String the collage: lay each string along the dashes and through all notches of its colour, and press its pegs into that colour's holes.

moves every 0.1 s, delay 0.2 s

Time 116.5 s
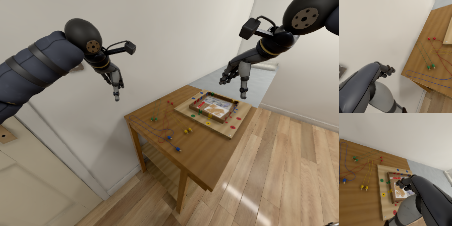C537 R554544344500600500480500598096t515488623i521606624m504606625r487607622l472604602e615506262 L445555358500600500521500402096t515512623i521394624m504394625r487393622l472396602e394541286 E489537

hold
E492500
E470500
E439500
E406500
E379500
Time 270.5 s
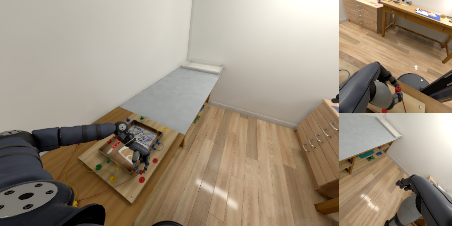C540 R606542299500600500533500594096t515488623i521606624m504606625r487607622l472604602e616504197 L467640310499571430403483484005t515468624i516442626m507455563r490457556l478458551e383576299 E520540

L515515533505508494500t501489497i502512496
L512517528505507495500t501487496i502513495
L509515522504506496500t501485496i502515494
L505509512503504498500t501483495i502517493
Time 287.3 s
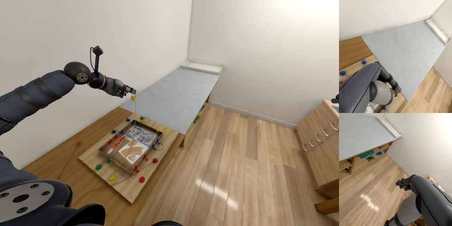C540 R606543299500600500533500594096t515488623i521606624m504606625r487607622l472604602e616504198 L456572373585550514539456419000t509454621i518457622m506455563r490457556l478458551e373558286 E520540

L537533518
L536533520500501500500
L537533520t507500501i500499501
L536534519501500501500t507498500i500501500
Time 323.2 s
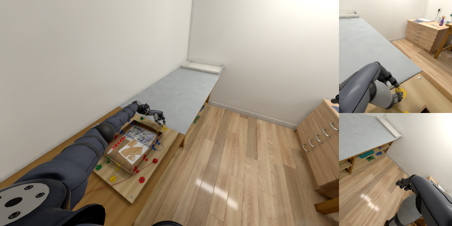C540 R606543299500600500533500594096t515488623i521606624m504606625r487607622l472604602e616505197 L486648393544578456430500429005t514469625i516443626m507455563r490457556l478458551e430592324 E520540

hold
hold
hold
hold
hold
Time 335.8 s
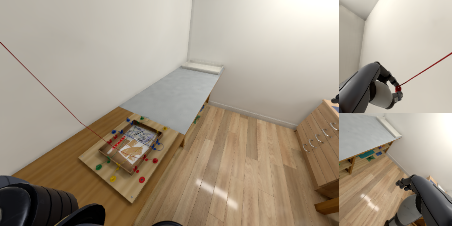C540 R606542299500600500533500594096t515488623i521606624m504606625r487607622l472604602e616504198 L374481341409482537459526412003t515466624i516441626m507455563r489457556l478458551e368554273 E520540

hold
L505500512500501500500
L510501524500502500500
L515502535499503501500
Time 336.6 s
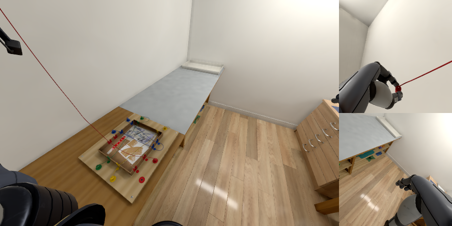C540 R606542299500600500533500594096t515488623i521606624m504606625r487607622l472604602e616504197 L381482357412482544453524415003t515466624i516441626m507455563r489457556l478458551e371553281 E520540

L517502540498504501500
L511506540497505501500e511499518
L503510537496506500500e506499509
L489514527495505500500e498501497
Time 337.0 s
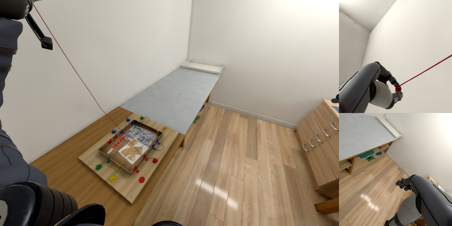C540 R606542299500600500533500594096t515488623i521606624m504606625r487607622l472604602e616504197 L388483376415483550448521418003t515466624i516441626m507455563r489457556l478458551e377552295 E520540

L476518517494505500500
L470521511493505500500
L471522509492505500500
L476524508492504500500
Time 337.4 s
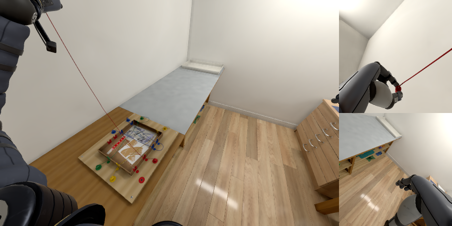C540 R606543299500600500533500594096t515488623i521606624m504606625r487607622l472604602e615504197 L382490387419488557442515420003t515466624i516441626m507455563r489457556l478458551e377552294 E520540

L482526507492504500500
L487528504492504500500
L491530500493503499500
L495530498493503499500
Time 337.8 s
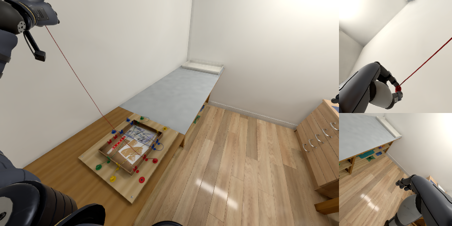C540 R606543299500600500533500594096t515488623i521606624m504606625r487607622l472604602e616504197 L373502391423495563437505423003t515466624i516441626m507455563r489457556l478458551e373553287 E520540

L498530497493503500500
L499533498492503500500
L500536501491503500500
L503540505490503500500
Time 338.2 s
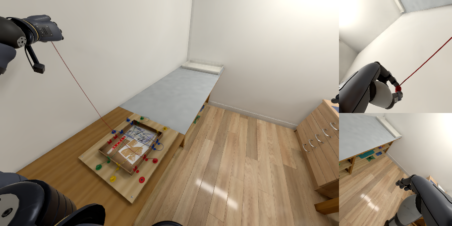C540 R606542299500600500533500594096t515488623i521606624m504606625r487607622l472604602e616504198 L371516390426502567433497426003t515466624i516441626m507455563r489457556l478458551e370554279 E520540

L505544508489504499500
L505546506488504498500
L505545500487505498500
L503534480487506497500e495498480
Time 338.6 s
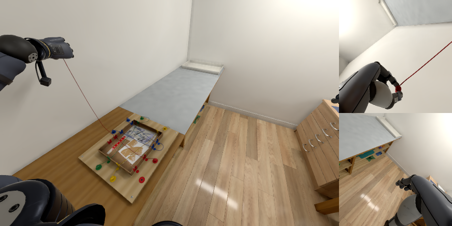C540 R606543299500600500533500594096t515488623i521606624m504606625r487607622l472604602e616504197 L372535393429514569429486431003t515466624i516441626m507455563r489457556l478458551e368553274 E520540

L499520460489507496500e492498462
L496510449491507496500
L497508446491506496500
L507512451491508494500
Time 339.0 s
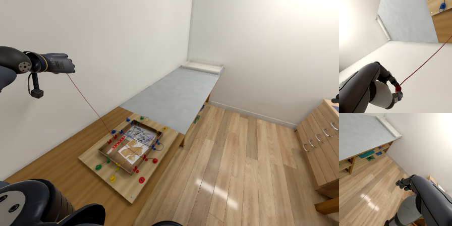C540 R606542299500600500533500594096t515488623i521606624m504606625r487607622l472604602e616504197 L373548382437529572422478441003t515466624i516441626m507455563r489457556l478458551e366552264 E520540

L518517458491510493500
L528522467491510492500e501507473
L535526474492510492500
L539525478492512492500
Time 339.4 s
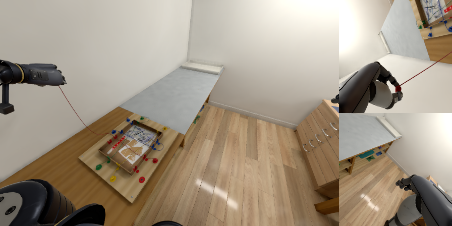C540 R606543299500600500533500594096t515488623i521606624m504606625r487607622l472604602e616504198 L378555362449543574414479454003t515466624i516441626m507455563r489457556l478458551e366551245 E520540

L541523479492512492500
L543522480493513493500
L544520481493514494500
L544519481493514494500
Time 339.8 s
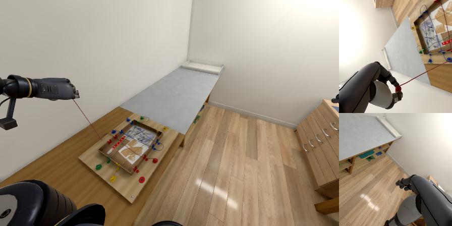C540 R606542299500600500533500594096t515488623i521606624m504606625r487607622l472604602e616504198 L397567352468557576405485471003t515466624i516441626m507455563r489457556l478458551e366553239 E520540

L543519484492514495500
L541518492492515495500
L539516500491516495500
L534514509491515496500
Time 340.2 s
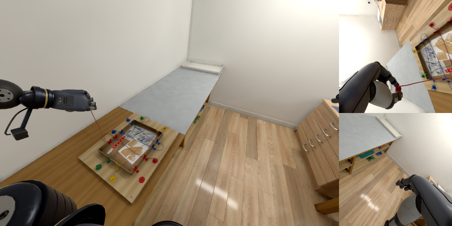C540 R606542299500600500533500594096t515488623i521606624m504606625r487607622l472604602e615504198 L417575345489567574401491494003t515466624i516441626m507455563r489457556l478458551e366555239 E520540

L530513516492514497500
L528512517491514498500
L528509513491514499500
L529504502491515500500
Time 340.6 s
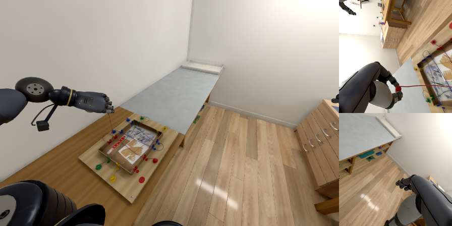C540 R606542299500600500533500594096t515488623i521606624m504606625r487607622l472604602e616504197 L432582349509576564401497517003t515466624i516441626m507455563r489457556l478458551e365555255 E520540

L530499489491515501500
L529493473491515502500
L527490461491515503500
L524492458491515504500
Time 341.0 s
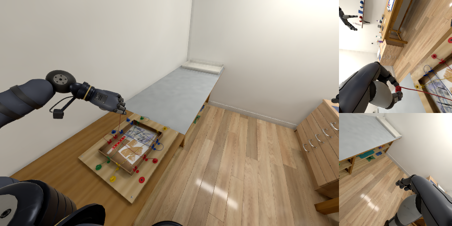C540 R606542299500600500533500594096t515488623i521606624m504606625r487607622l472604602e616504197 L446584346522584549408501539003t515466624i516441626m507455563r489457556l478458551e368555272 E520540

L521498459490514505500
L515512465490514507500
L507527471490514508500
L500538475490513509500
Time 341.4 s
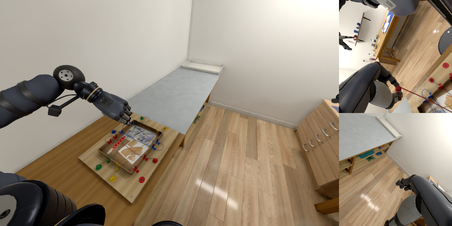C540 R606542299500600500533500594096t515488623i521606624m504606625r487607622l472604602e616504198 L456582328524592532419502558003t515466624i516441626m507455563r489457556l478458551e370555279 E520540

L497544477491512510500
L500547479492512510500
L507548481492512510500
L515547483491511510500e518511535
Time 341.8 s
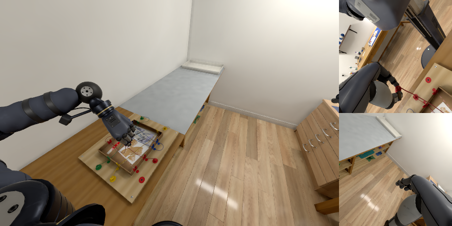C540 R606542299500600500533500594096t515488623i521606624m504606625r487607622l472604602e616504198 L456600317515598514432500573003t515466624i516441626m507455563r489457556l478458551e371556283 E520540

L521546486492510510500e524512540
L525545488493509510500
L527545487493509510500
L527545487493508510500
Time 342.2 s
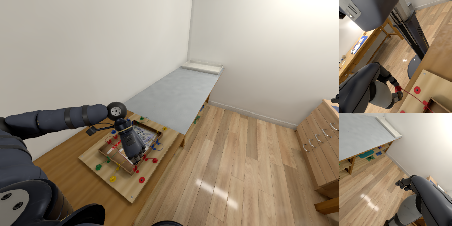C540 R606542299500600500533500594096t515488623i521606624m504606625r487607622l472604602e616504197 L463621309501600500445501583003t515466624i516441626m507455563r489457556l478458551e379561298 E520540

L527543489494507510500
L523536499494506512500t502483494i504520492
L518527510493504513500e546516526
L512515520492500514500
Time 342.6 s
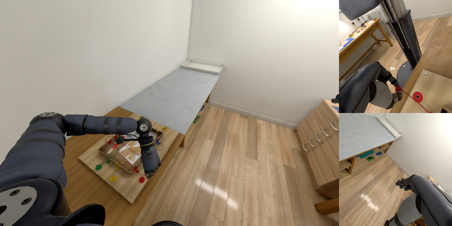C540 R606542299500600500533500594096t515488623i521606624m504606625r487607622l472604602e616504197 L474640304484598490455502589003t515466624i516441626m507455563r489457556l478458551e397572315 E520540

L504506524492497515500
L493504513493497516500
L484504498494498516500t504483494
L480504487495499514500
